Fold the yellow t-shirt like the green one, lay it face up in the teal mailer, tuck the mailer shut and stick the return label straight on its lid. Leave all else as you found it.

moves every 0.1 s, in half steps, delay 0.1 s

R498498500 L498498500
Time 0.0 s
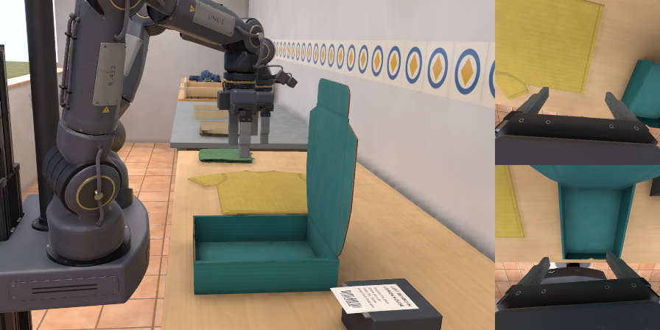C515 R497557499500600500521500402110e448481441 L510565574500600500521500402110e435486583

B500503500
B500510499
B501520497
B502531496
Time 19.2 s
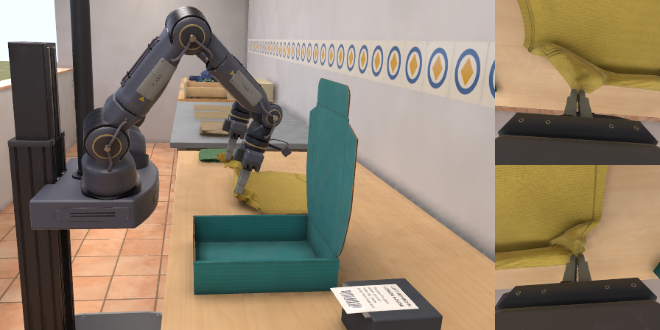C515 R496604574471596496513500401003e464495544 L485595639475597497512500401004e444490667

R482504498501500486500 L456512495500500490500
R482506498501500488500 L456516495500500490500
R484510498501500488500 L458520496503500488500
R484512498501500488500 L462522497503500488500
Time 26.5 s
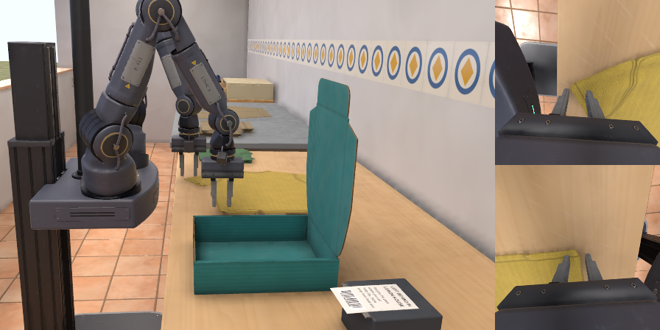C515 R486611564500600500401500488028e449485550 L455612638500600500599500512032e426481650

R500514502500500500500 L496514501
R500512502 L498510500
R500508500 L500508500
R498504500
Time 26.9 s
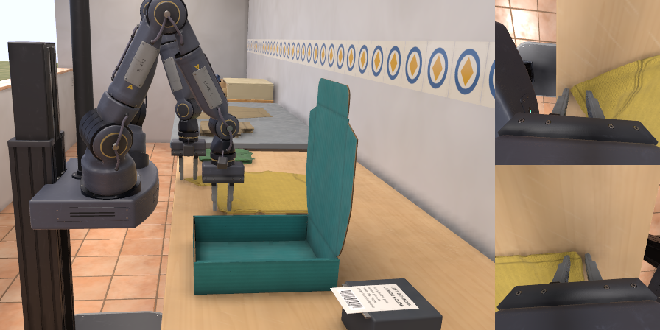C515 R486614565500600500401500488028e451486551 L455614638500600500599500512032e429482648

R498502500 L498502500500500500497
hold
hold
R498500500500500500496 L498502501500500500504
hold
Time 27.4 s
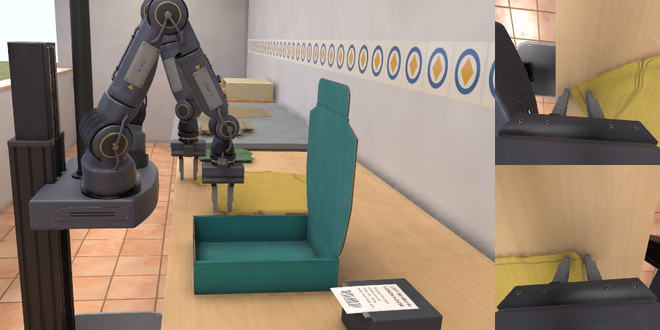C515 R486614565500600500401500488028e452486551 L455614638500600500599500512031e430482648

hold
hold
R498500501500500500496 L498502500500500500496
R500500502
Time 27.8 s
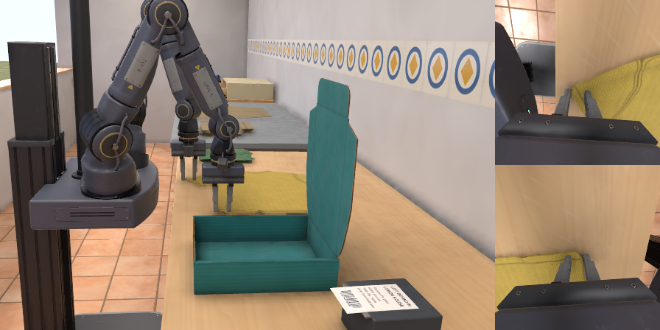C515 R486614565500600500401500488024e452486551 L455614638501600500599499512026e430482648

R500500500500500500496 L498502501500500502496
L500502500
R500500500500500500496 L500502500500500500495
R502500500 L501502502
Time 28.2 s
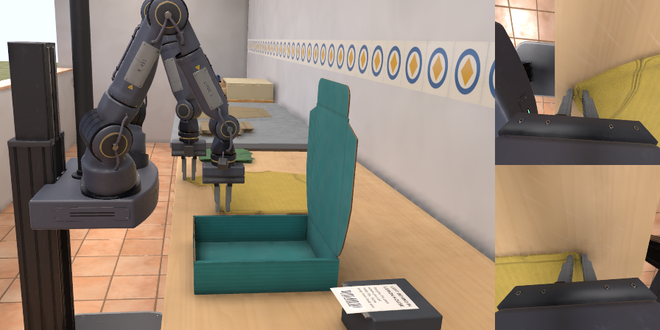C515 R487614565500600500401500488016e452486551 L455614638500600500599500512018e430482648

R502500500500500500497 L500502502500500500497
R502500500 L502502500
R502500500500500500497 L504502501500500502497
R504500501 L504502501
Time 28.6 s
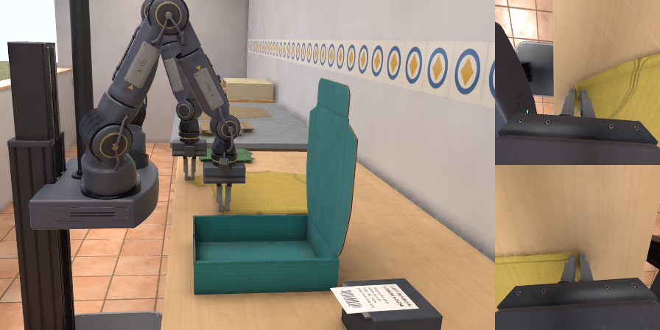C515 R487614565500600500401500488008e452487551 L456614638501600500599499512010e430482648

R504500501 L503502503500500500495
R504500501 L504502501
L504502501
R502500500500500500490
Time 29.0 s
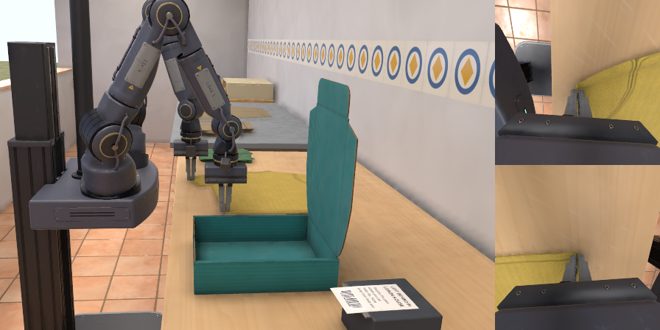C515 R488614565500600500401500488004e453487551 L457614639500600500599500512003e431483648

R502500500 L502502500
L502502500
hold
R500500502
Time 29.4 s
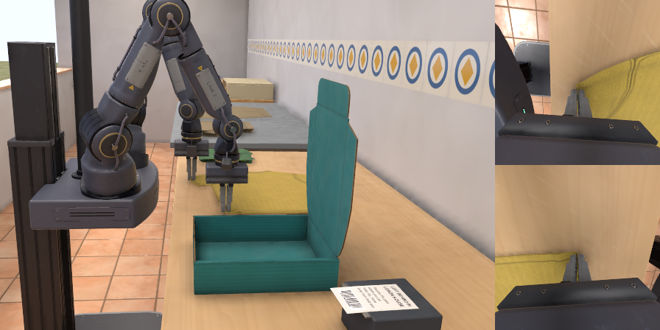C515 R489614565500600500401500488003e453487551 L457614639500600500599500512003e431483649

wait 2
R500500500
L502500500
R504494501499500504500 L514486503501500504500
R508490502498500510500 L526472504500500506500
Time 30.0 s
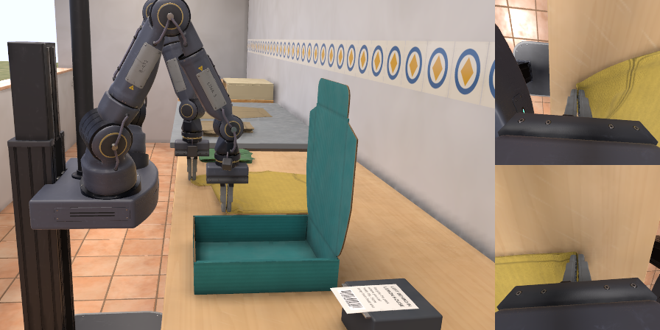C515 R489614565499600500401500488003e453487551 L458614639500600500599500512003e431483649

R510486502497500512500 L534464504498500508500
R508486502499500512500 L534464504498500508500
R508488502499500512500 L534466504500500508500
R510488500499500512500 L534468504500500508500
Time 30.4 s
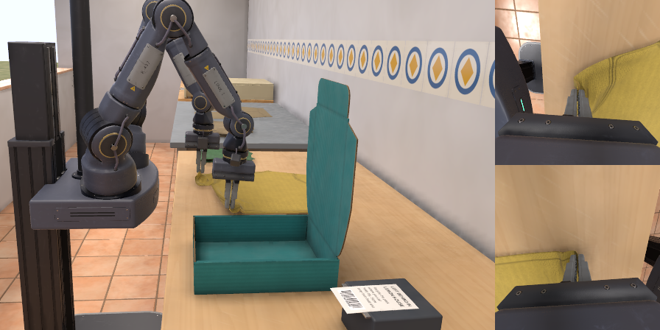C515 R492612565491600499401491488003e455488551 L465607640494600499599506512003e429482653

R512488501500500510500 L536472505500500508500
R512488503500500510500 L536474505498500508500
R510490502497500512500 L536476505498500508500
R510490500497500512500 L538476505500500508500e523512506
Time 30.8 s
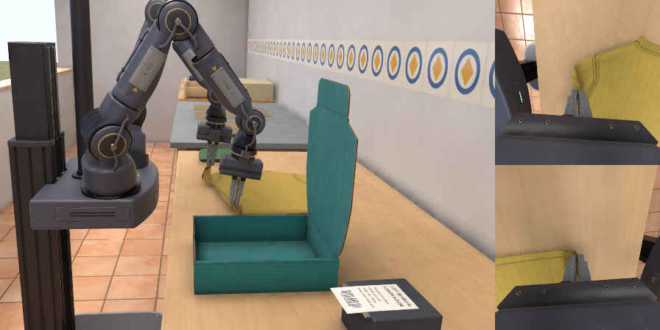C515 R494609566482598498402482488003e458490552 L473601641488599498599512512003e431483655

R512490501499500512500 L540476504500500510500
R514490503499500512500 L540476504498500510500
R512492503499500512500 L540480504498500510500
R512494501498500510500 L540482506500500508500
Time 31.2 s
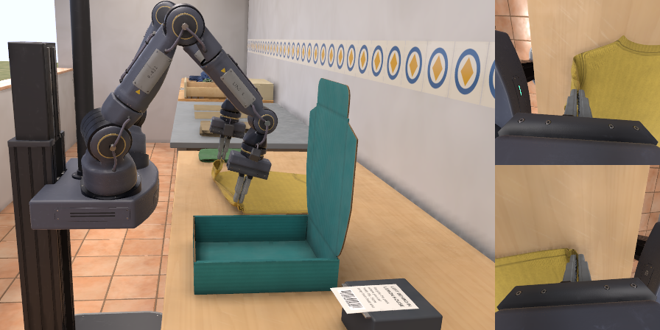C515 R497608566474596497404474488003e461492553 L482596642481598497597519512003e436485655

R512496501497500512500 L540488506500500508500
R512496501499500512500 L540492506498500510500
R512498501499500512500 L540498506498500510500
R510500500499500512500 L538504503500500508500
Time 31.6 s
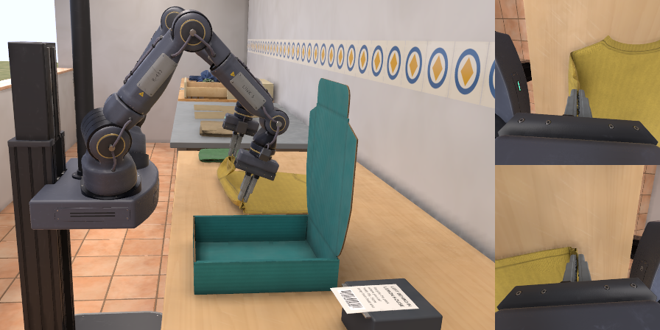C515 R500607566466594496407465488003e466496555 L491594643474597496596526512003e443489654

R508500502497500512500 L534508504500500506500
R510500502498500510500 L534512504498500508500
R510502502500500510500 L534516504498500508500
R510502500499500512500 L534518504500500508500
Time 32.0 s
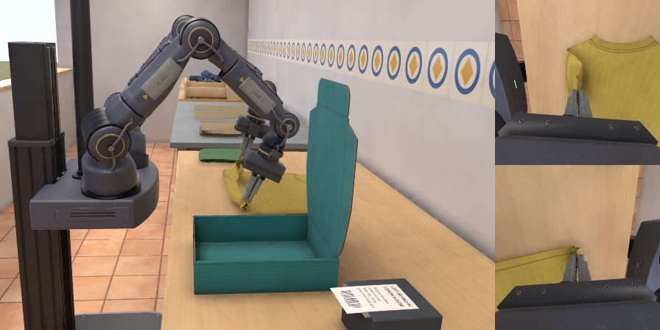C515 R503607567458591494410458489003e470500557 L499596644468595496594532511003e452495652

R508502500499500512500 L534518504500500508500
R508502502499500512500 L532518504498500508500
R506502501498500510500 L530518503499500506500
R506502501498500510500 L528516505499500506500
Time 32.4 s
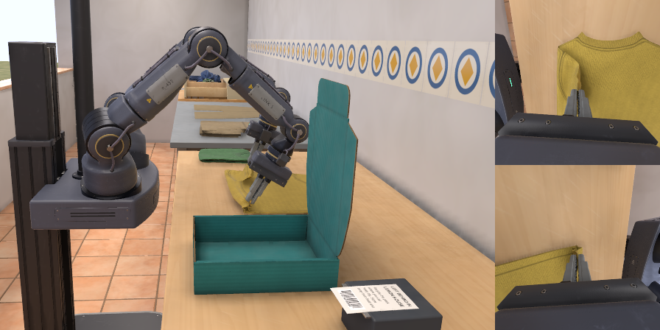C515 R505608567450586494415449489003e476506558 L508600645462592495592538511003e463505651

R506502501500500510500 L526516504499500506500
R506504501500500510500 L526518504498500508500
R506504501498500510500 L526520502500500508500
R506504500498500510500 L526520502500500506500
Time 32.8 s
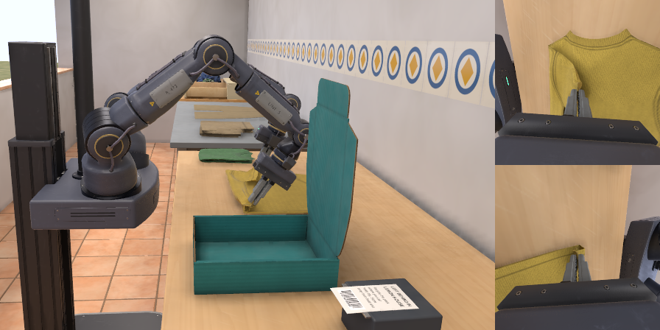C515 R507609567443582493419443490003e480511560 L514604646457590495590543511003e470514651

R504502499500500508500 L522520501499500506500
R504502501500500508500 L518518502499500506500
L510512502
hold
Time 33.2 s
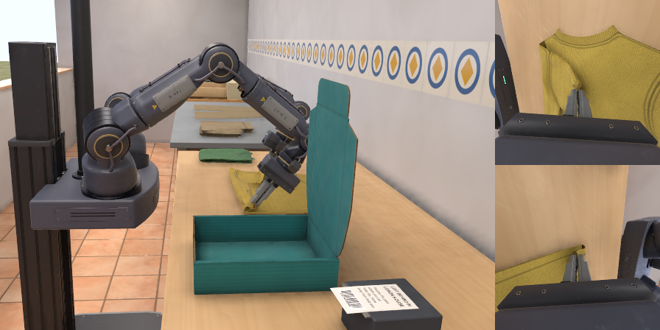C515 R508610567439579492422438490003e482515560 L518608646454588494588547511003e474522651

L498498500500500500500
L498498500
hold
hold
hold
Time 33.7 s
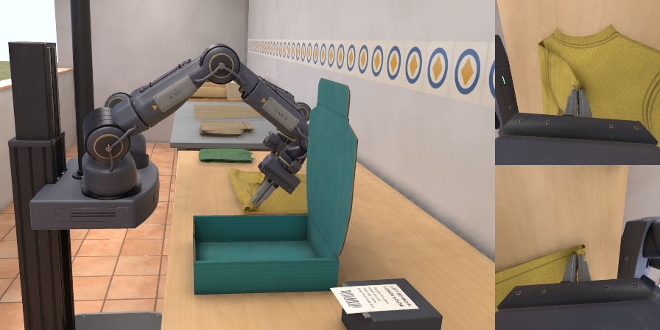C515 R508610567439579492422439490003e482515560 L518608646454588494588547511003e474522651

R498500500 L504500501
R500500500 L508500502
R502502500 L510502502
R502500500 L510502500
R502500500 L510502500
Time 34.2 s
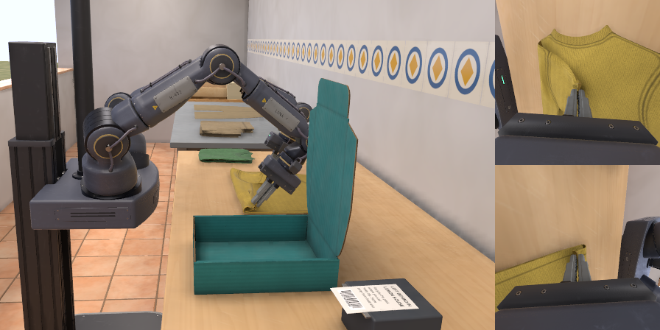C515 R509610567439579492422439490003e483515560 L520609646454588494588547511003e475524651

R502500500 L510502502
L510504502
R502500500 L508502502
L504500501
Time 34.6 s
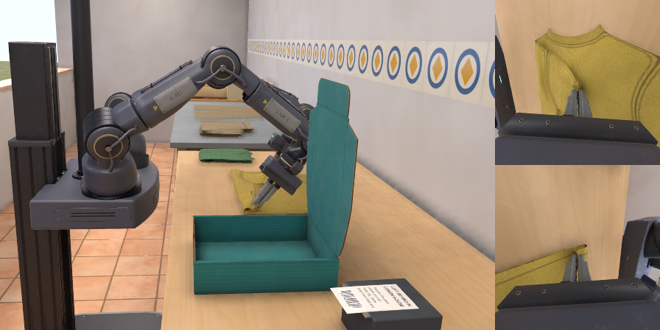C515 R509610567439579492422438490003e483516561 L522610647454588494588547511003e477527651

hold
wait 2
R498498500500500500510 L498498500500500500510
R498496500500500500517 L498498500500500500517
hold
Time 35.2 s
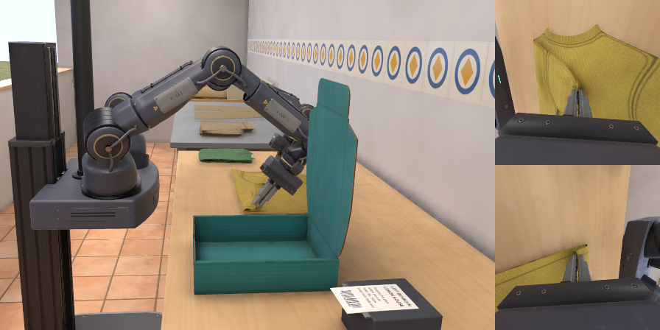C515 R510610567439579492422439490003e483516561 L523610647454588494588547511003e477528651

R498496501500500500519 L498498500500500500516
L500496500
R500496500500500500508
R502496500 L500496502
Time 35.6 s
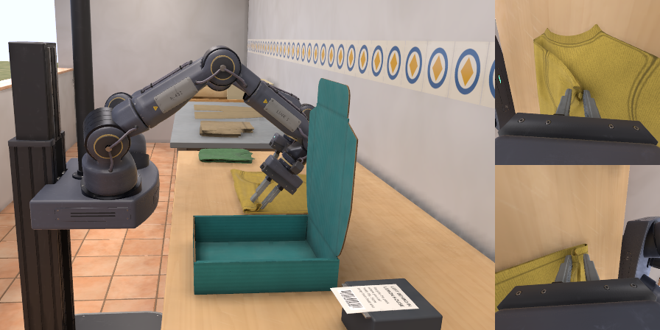C515 R510610568439579492422439490022e483516561 L524610647454588494588547511022e477529651

R502496500 L501496502500500500503
R506494501500500494500 L508494502501500494500
R512492501501500488503 L512492501500500490500
R518490502502500484500 L516486502501500488500
